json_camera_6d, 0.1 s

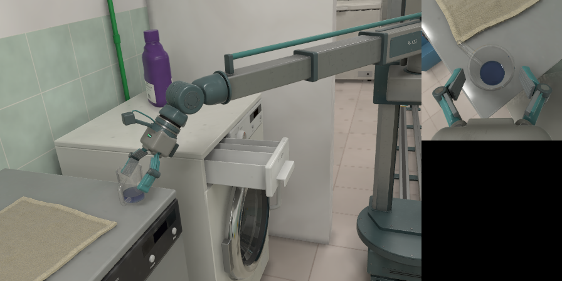R -178 95 938, -51 86 -4, -52 -27 81, 90. Base. Camera 1323, -10 -92 -38
{"arm": {"position": [-0.178, 0.095, 0.938], "rotation": [-0.680, -0.438, -0.588, -0.522, -0.273, 0.808], "gripper": 0.090}, "base": [0.000, 0.000, 0.000]}

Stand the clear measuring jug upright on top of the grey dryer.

{"arm": {"position": [-0.147, 0.068, 0.948], "rotation": [-0.680, -0.438, -0.588, -0.522, -0.273, 0.808], "gripper": 0.090}, "base": [0.000, 0.000, 0.000]}
